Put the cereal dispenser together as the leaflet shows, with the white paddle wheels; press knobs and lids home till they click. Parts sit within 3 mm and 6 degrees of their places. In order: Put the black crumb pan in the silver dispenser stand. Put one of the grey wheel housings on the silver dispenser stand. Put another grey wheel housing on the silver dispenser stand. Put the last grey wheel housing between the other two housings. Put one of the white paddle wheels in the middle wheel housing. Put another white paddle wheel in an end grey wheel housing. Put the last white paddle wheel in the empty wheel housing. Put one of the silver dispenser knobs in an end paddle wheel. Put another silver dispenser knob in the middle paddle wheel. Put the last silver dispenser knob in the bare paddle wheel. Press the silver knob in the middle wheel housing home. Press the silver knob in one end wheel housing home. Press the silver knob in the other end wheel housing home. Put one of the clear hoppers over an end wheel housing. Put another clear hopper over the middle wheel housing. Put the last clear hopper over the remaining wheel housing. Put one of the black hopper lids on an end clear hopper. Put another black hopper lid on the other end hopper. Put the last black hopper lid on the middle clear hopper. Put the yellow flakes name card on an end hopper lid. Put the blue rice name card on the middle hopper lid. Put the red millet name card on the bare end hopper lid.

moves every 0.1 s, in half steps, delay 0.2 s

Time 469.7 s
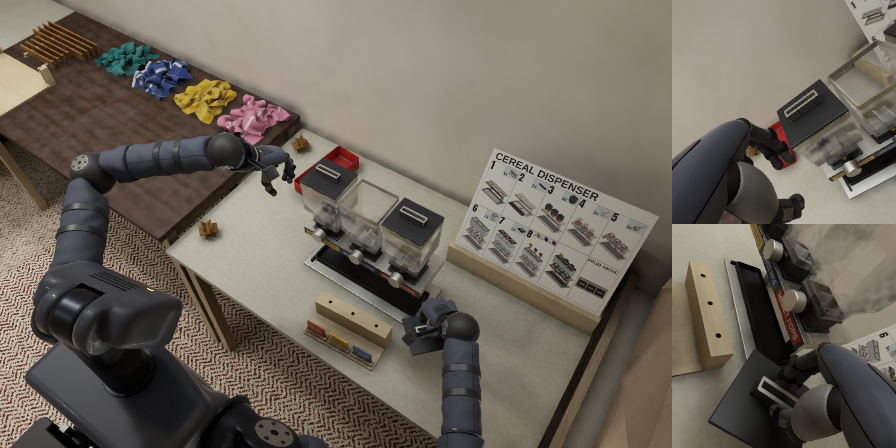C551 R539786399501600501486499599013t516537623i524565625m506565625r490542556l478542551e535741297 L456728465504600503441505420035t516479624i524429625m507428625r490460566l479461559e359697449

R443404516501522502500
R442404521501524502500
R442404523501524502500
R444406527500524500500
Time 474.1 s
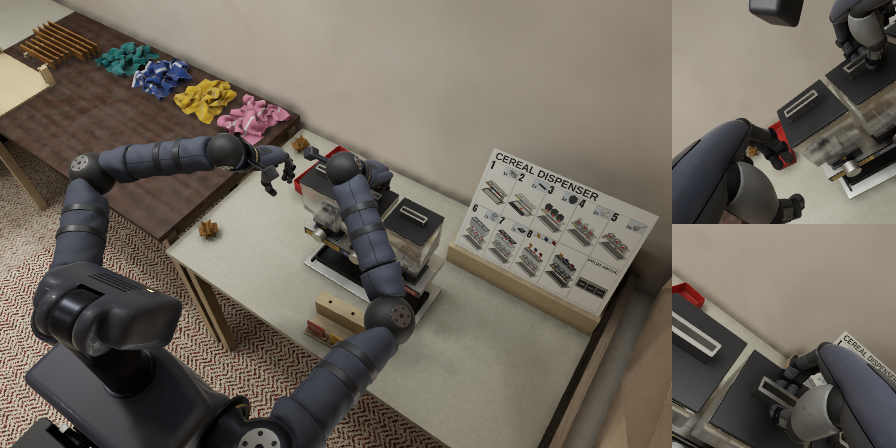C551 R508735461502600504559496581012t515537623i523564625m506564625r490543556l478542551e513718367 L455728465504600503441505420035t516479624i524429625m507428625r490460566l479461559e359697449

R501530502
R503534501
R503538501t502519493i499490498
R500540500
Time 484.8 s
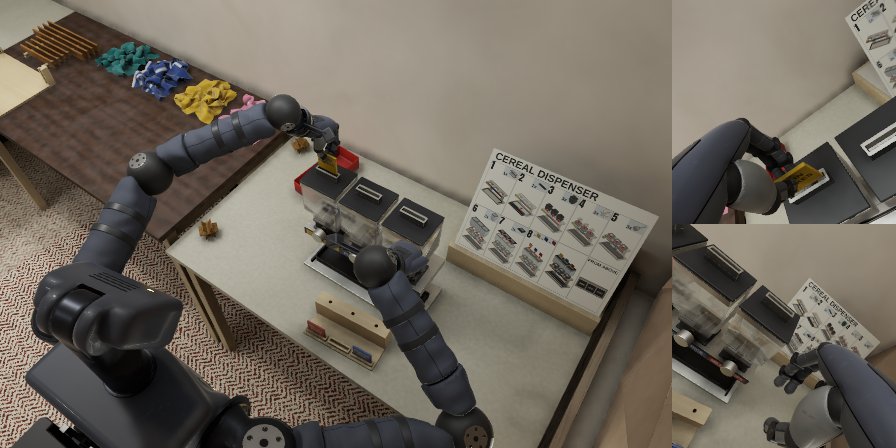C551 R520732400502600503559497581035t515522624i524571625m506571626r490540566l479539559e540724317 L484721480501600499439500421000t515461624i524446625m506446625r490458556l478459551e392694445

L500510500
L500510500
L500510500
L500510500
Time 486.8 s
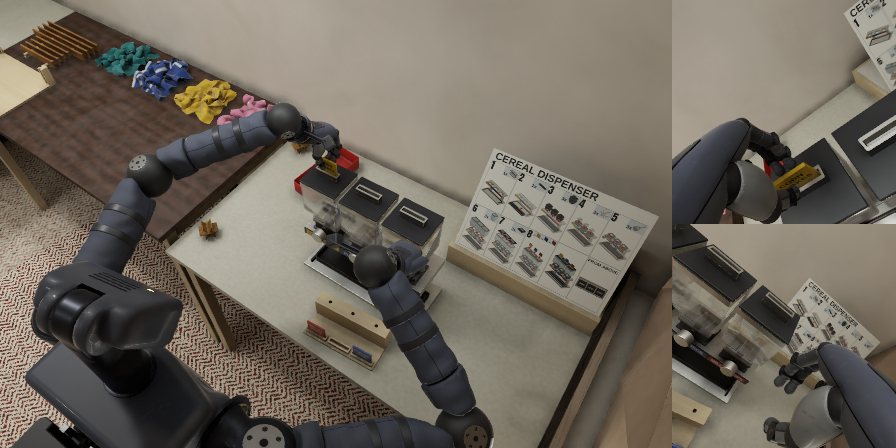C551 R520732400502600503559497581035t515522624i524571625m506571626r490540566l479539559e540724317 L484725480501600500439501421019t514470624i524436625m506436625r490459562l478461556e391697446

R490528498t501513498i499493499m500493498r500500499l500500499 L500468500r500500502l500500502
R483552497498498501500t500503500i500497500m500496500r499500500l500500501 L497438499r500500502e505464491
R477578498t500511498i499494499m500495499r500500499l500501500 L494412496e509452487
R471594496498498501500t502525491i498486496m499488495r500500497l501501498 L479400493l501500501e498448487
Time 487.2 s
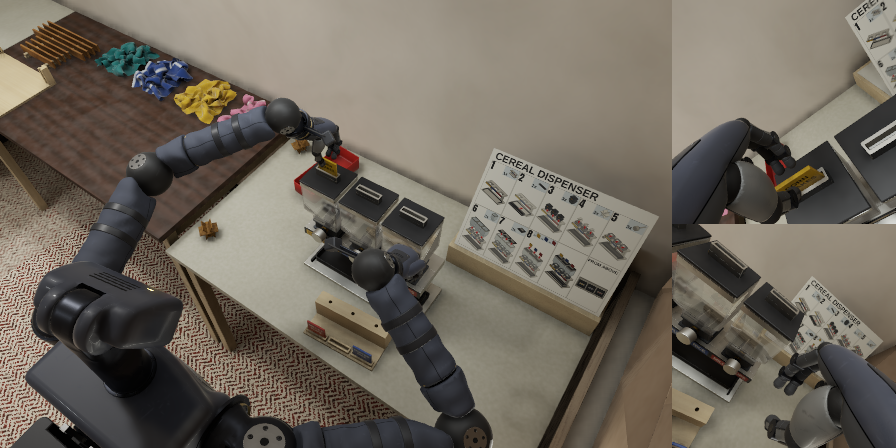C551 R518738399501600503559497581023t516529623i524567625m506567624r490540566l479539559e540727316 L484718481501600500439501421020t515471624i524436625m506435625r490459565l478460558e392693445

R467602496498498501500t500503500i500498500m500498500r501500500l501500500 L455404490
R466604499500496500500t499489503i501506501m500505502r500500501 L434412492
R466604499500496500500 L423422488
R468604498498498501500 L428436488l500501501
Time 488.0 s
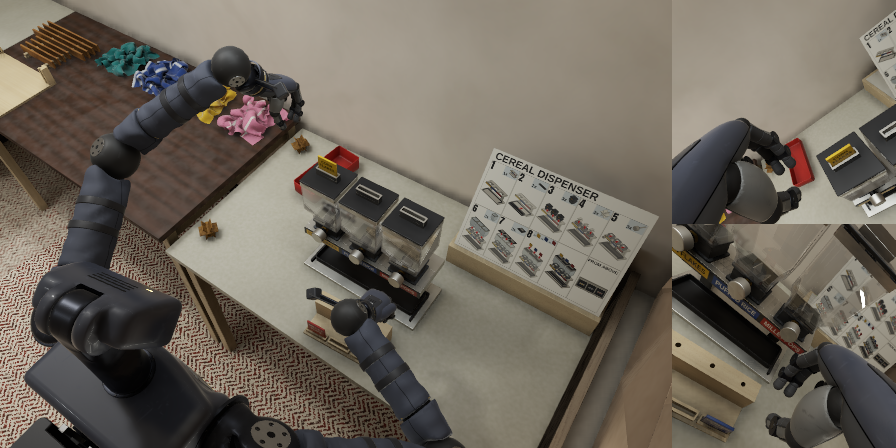C551 R505782398500600500556500583026t515526624i524568625m506567625r490540566l479539559e533747309 L463687477502600500439501421020t515471624i524436625m506435625r490459566l479461560e379679444

R481602498500498500500
R490588498
R495566498
R500540500
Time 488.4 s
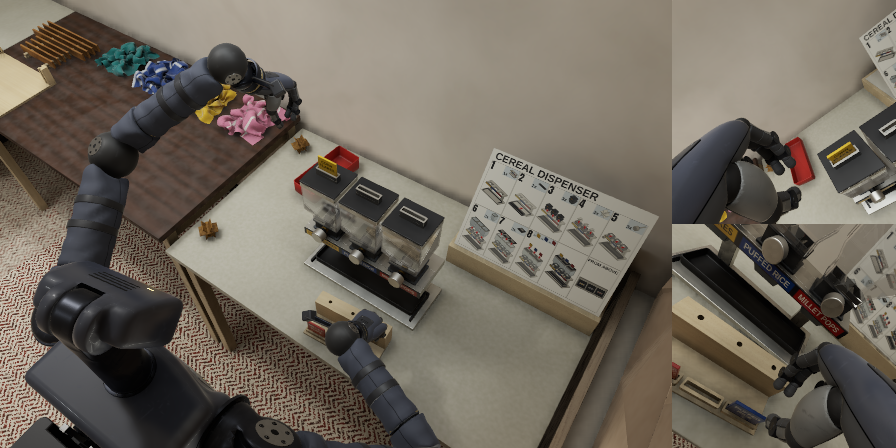C551 R501805398500600500554500584026t515526624i524568625m506567625r490540566l479539559e528755307 L463687476501600500439501421020t515471624i524436625m506435625r490459566l479461560e378679444

R500518500
hold
hold
hold
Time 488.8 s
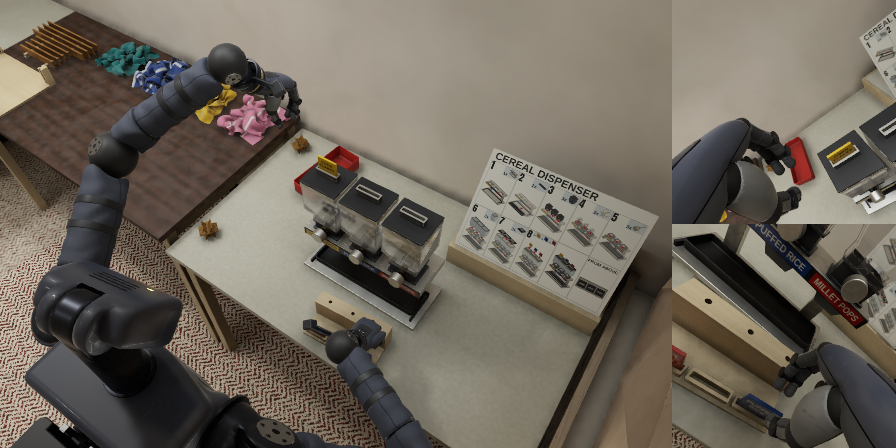C551 R501809398500600500554500584026t515526624i524568625m506567625r490540566l479539559e527757306 L463687476501600500439501421020t515471624i524436625m506435625r490459566l479461560e378679444

R501512502t500505500i500497500m500496500
R501524502
R501530502t500505500i500497500m500496500
R501530502t500504500i500497500m500496500
R498532501t500504500i500497500m500496500
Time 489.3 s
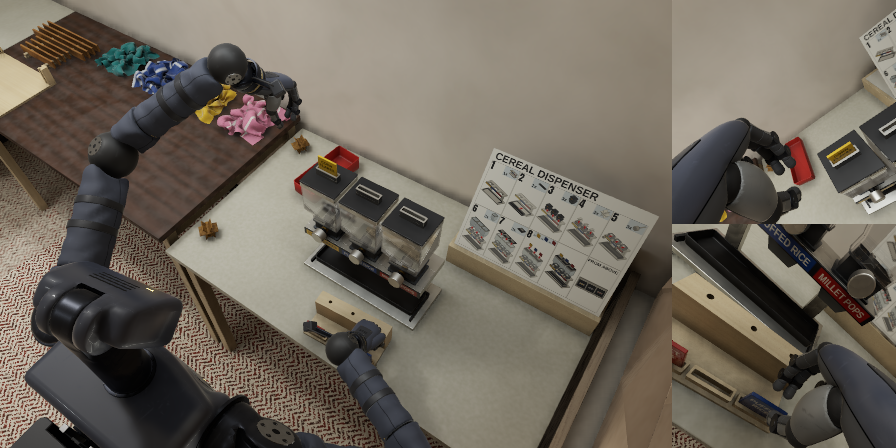C551 R501814398500600500554500584018t515531624i524564625m506563625r490540566l479539559e526758306 L463687476501600500439501421020t515471624i524436625m506435625r490459566l479461560e378679444

R498528501t500504500i500497500m500495500
R500516500t500504500i500496500m500495500
R502506499t500504500m500495500
Rt500504500i500496500m500495500
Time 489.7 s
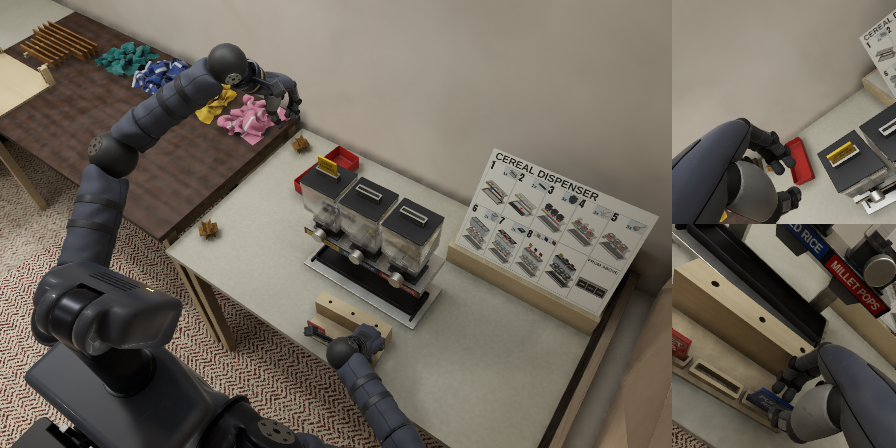C551 R501818398500600500555500584008t515536624i524560625m506557625r490540566l479539559e524760306 L463687476501600500439501421020t515471624i524436625m506435625r490459566l479461560e378679444

Rt500504500i500496500m500495500
Rt500499500m500501500
Ri500496500m500501499
Ri500496500
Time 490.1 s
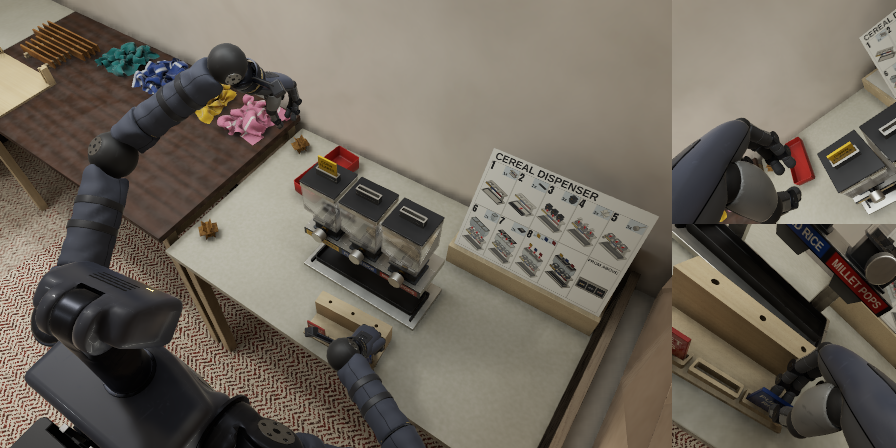C551 R501818398500600500554500584003t515537625i524556625m506555626r490540566l479539559e524760306 L463687476501600500439501421020t515471624i524436625m506435625r490459566l479461560e378679444

Ri500496501
Rt500505499i499500500m500499500
Rt501512496i499497497m500496498r500500498l500500498
Rt501517494i498493495m500493497r500500497
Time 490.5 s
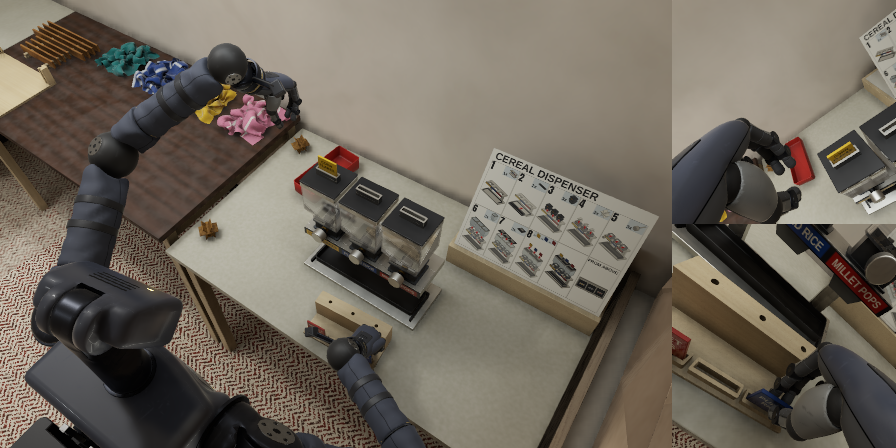C551 R501819398500600500555500584003t515537625i524554627m506555625r490540566l479539559e524760306 L463687476501600500439501421020t515471624i524436625m506435625r490459566l479461560e378679444

Rt501517494i498492495m499493497l500500497
R498496501i498491496m499492497r500500497
R498480501r500500497l501501497
R498458501r500500497e515482504
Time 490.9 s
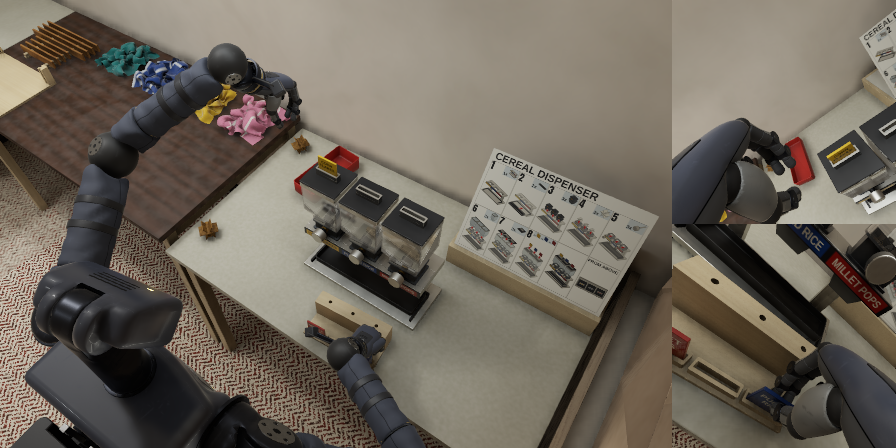C551 R501818398500600500555500584000t515540624i524555625m506555625r490540562l479539557e524760306 L463687476501600500439501421020t515471624i524436625m506435625r490459566l479461560e379679444

R500432504t502515494r500500497l500501498
R500412513r500501497l500500498
R500402522
R500400531r500501498l500501498
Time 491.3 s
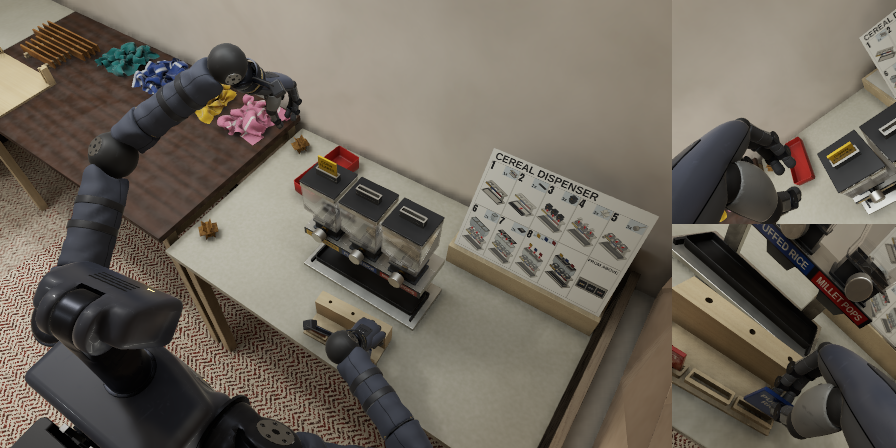C551 R501805400500600500555500584000t515539624i524554625m506554625r490540559l479540554e528756308 L463687476501600500439501421020t515471624i524436625m506435625r490459566l479461560e379679444

R498400538500502500500e512470557
R498402543e511466564
R497404546498502501500r499501499l500501499
R500404547
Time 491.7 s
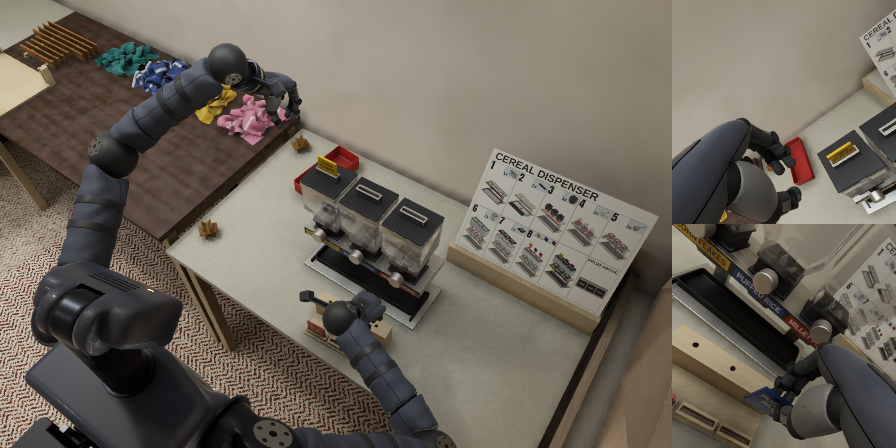C551 R500784407500600500555500583000t515539624i524554625m506554625r490541557l479541552e530750319 L463687476501600500439501421020t515471624i524436625m506435625r490459566l479461560e379679444

R500404547498502501500
R501404548
R502404550500502500500
R500406551e491446564
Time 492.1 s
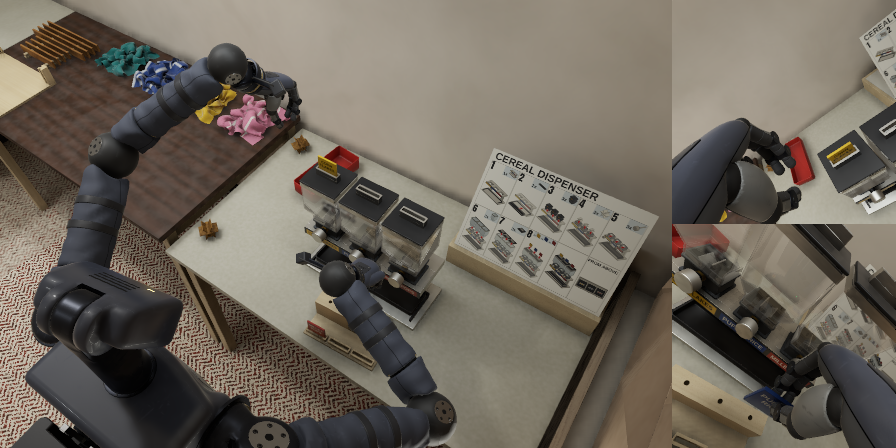C551 R501761419500600499556501583000t515539624i524554625m506554625r490542556l478542551e529742334 L463687476501600500439501421020t515471624i524436625m506435625r490459566l479461560e379679444

R501408553500502500500
R504408554
R504410556501502502500
R508412558
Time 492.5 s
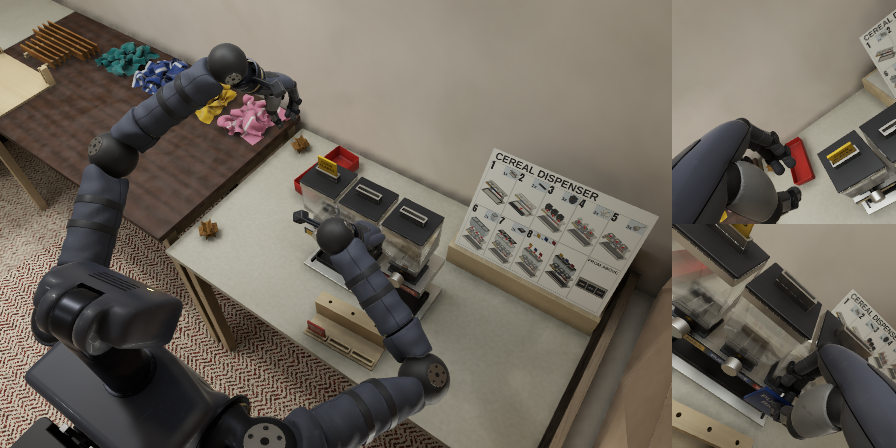C551 R501743429499600498557502582000t515539624i524554625m506554625r490542556l478542551e526730348 L463687476501600500439501421020t515471624i524436625m506435625r490459566l479461560e378679444

R510414562500502500500
R514418566
R514424571502502499500e468420544
R518430574502504499500e465410537
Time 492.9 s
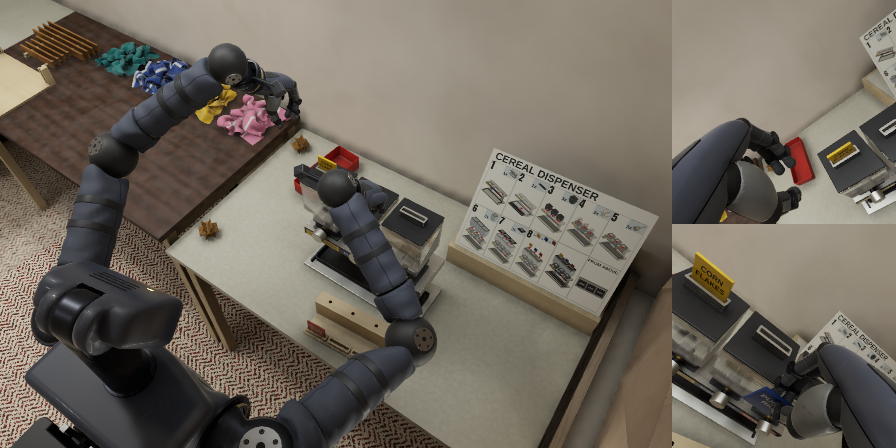C551 R504723444498600498558503581000t515539624i524554625m506554625r490542556l478542551e520716360 L463687476501600500439501421020t515471624i524436625m506435625r490459566l479461560e379679444

R520444570
R520462564t502515495m499492496r500501499
R516494548
R511520532
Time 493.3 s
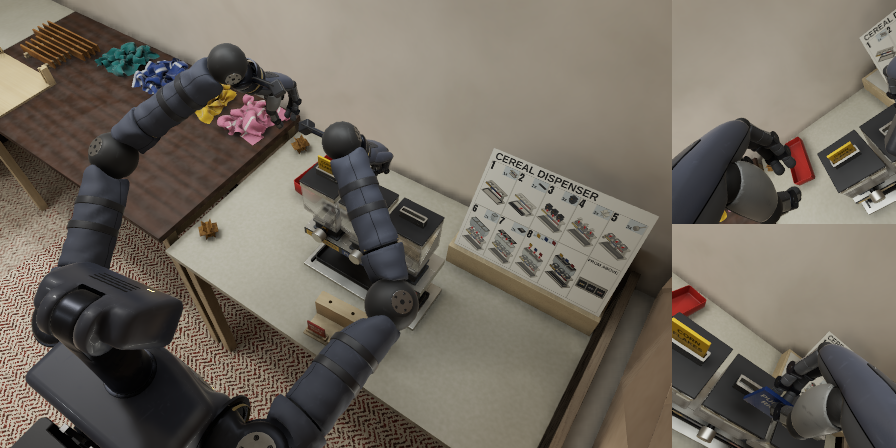C551 R507713457498600498560503580000t515539624i524554625m506554625r490542556l478542551e511701369 L463687476501600500439501421020t515471624i524436625m506435625r490459566l479461560e379679444

R508538516
R504540505
R502528499
hold
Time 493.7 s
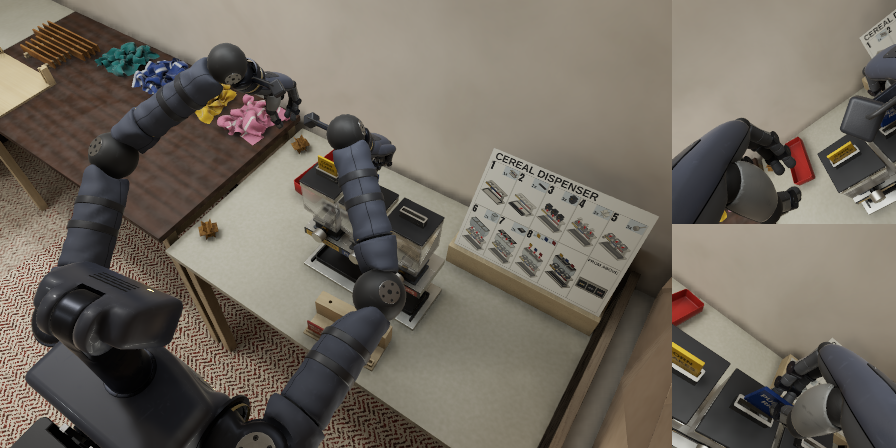C551 R508719462499600498560502580000t515539624i524554625m505554625r490543556l478542551e509703370 L463687476501600500439501421020t515471624i524436625m506435625r490459566l479461560e379679444

hold
L498500501
hold
hold
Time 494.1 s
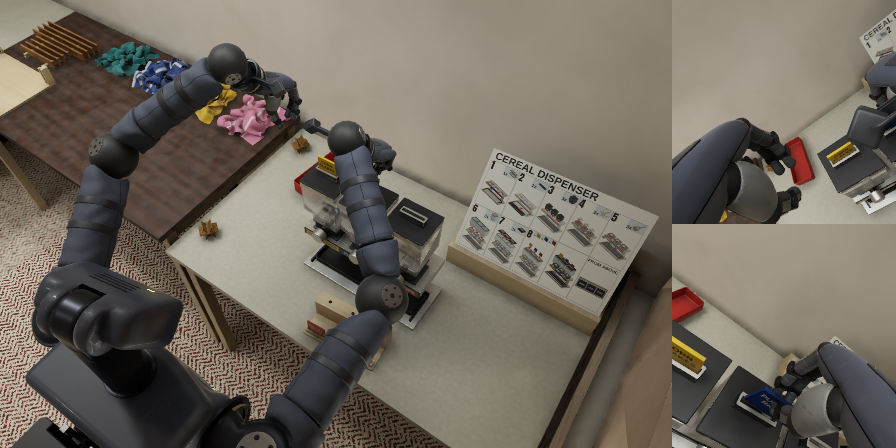C551 R508720462499600499560502580000t515539624i524554625m505554625r490543556l478542551e509704370 L463687476501600500439501421020t515471624i524436625m506435625r490459566l479461560e379679444

R500502500499500498500
R498502501498500496500
R497502499498500496500
R497502499498500496500
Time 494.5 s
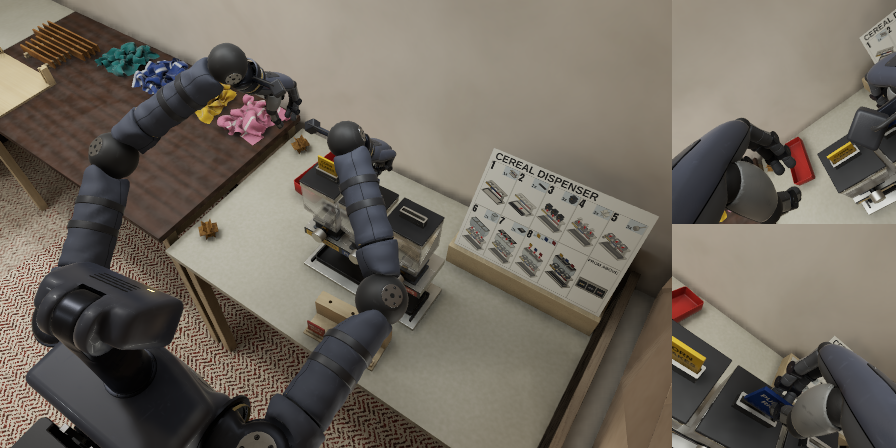C551 R508720462500600498560502580000t515539624i524554625m505554625r490543556l478542551e509704370 L463687477501600500439501421020t515471624i524436625m506435625r490459566l479461560e379679444

R500502500
R500502500500500496500
R500502500500500496500
R498504501498500496500
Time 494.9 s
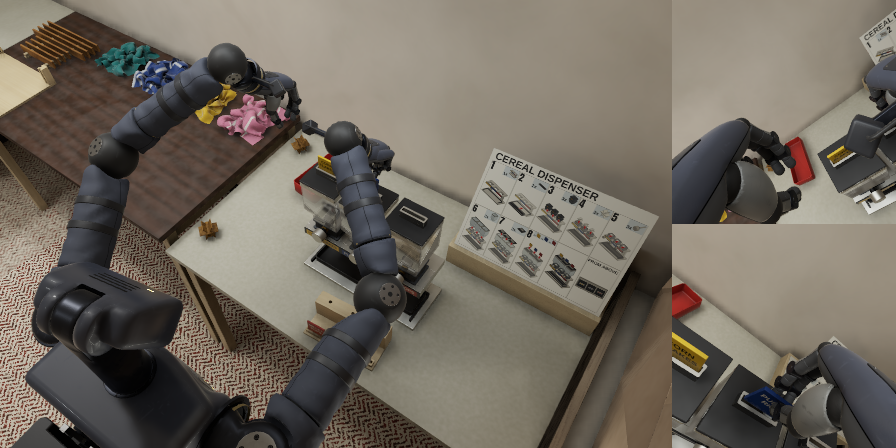C551 R508721462503600497560500580000t515539624i524554625m505554625r490543556l478542551e509704371 L463687477501600500439501421020t515471624i524436625m506435625r490459566l479461560e379679444

R498504501
R498504501499500498500m500491495
R500506500499500498500
R499508498
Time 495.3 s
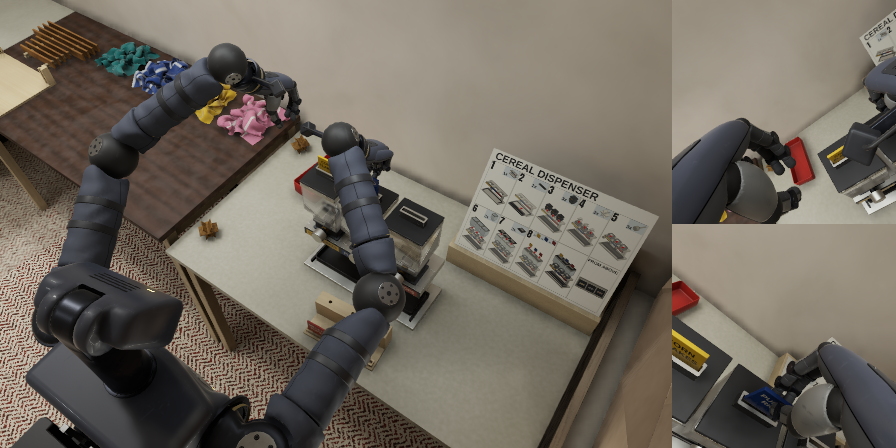C551 R508722462505600496560500580000t515539624i524554625m505554625r490543556l478542551e508704371 L463687477501600500439501421020t515471624i524436625m506435625r490459566l479461560e379679444

R499510498
R502510499
R502510499
R500510500
